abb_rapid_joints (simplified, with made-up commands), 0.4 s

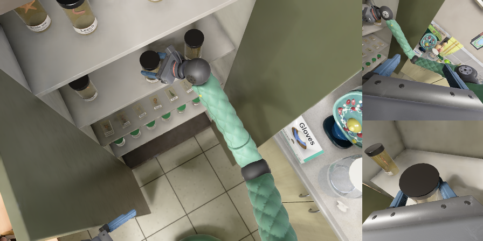R joints 40 21 -8 99 -129 75 -17, 953 -242 97, 70 54 -47, 61 -79 0, 68. L joints 63 32 -26 144 -87 73 39, 449 3 349, 10 -92 -38, -92 -23 32, 110. Torso joints 872. Camera 462 -98 1126, 23 -13 -96, -49 -87 0
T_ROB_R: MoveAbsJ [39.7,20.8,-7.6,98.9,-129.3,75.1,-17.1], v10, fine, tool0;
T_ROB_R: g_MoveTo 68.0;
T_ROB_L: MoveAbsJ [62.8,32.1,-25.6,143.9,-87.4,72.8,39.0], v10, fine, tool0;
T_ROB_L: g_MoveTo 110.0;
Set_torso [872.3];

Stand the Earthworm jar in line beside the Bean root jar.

T_ROB_R: MoveAbsJ [39.9,20.6,-7.6,98.7,-129.2,74.9,-17.1], v10, fine, tool0;
T_ROB_R: g_MoveTo 54.9;
